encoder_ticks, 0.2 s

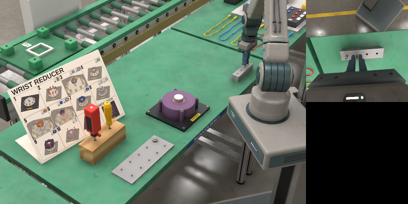R joints 109 38 5 112 -6 31 -48, -59 -457 64, 0 1 -100, 78 63 1, 10. Torso joints 601. Base. Camera 810 1182 1152, -20 -78 -59, -97 25 0
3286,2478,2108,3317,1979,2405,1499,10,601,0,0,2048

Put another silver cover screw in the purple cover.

3290,2448,2112,3315,1984,2437,1494,0,601,0,0,2048
